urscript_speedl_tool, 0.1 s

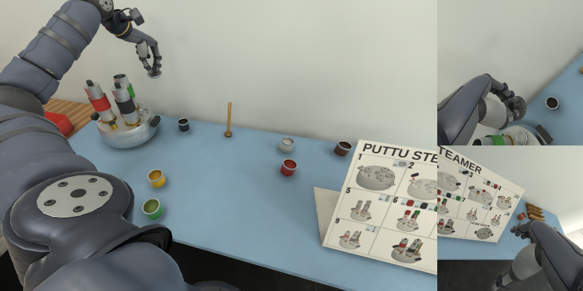R 565 275 -31, 0 100 0, 64 0 77, 96, tips 15 -12 123, 21 106 124, 4 106 125, -13 107 122, -28 104 102. L -232 253 633, 1 100 0, -45 0 -89, 10, tips 16 -34 125, 24 -59 126, 6 -58 125, -10 -43 56, -22 -41 51. Base. Head 40 45. Camera 540, 0 71 71, 100 0 0

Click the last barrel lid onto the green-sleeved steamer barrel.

speedl(in_tool([0.000, 0.000, 0.000, 0.00, 0.00, 0.00]), a=5) # right
rq_move(0) # right
set_thumb([0.000, 0.000, 0.000]) # right
set_index([0.000, 0.000, 0.000]) # right
set_middle([0.000, 0.000, 0.000]) # right
set_ring([0.000, 0.000, 0.000]) # right
set_little([0.000, 0.000, 0.000]) # right
speedl(in_tool([-0.238, 0.016, -0.019, -0.01, -0.01, -0.39]), a=5) # left
rq_move(255) # left
set_thumb([0.000, 0.000, 0.000]) # left
set_index([0.000, 0.000, 0.000]) # left
set_middle([0.000, 0.000, 0.000]) # left
set_ring([0.000, 0.000, 0.000]) # left
set_little([0.000, 0.000, 0.000]) # left
set_base([0.000, 0.000, 0.00])
set_head([0.00, 0.00])
